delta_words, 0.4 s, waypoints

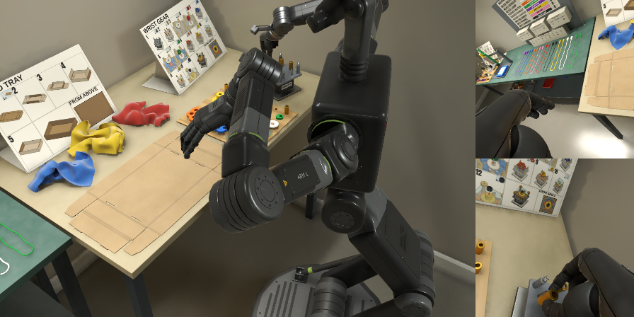R 85 907 1702, 0 100 0, -35 0 94, 2, tips 16 35 124, 16 60 125, 6 45 63, -10 43 56, -22 41 51. L -77 682 870, 0 100 0, 100 0 7, 96, tips 15 12 123, 21 -106 124, 4 -106 125, -13 -107 122, -28 -104 102. Base. Camera 1069, -2 64 77, 100 3 0

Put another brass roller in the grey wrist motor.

R right 2 down 15 away 28 tipaway 0 close 2t501515495i502486495m500500501r500500500l501499500 L left 1 tipaway 0 B500500500
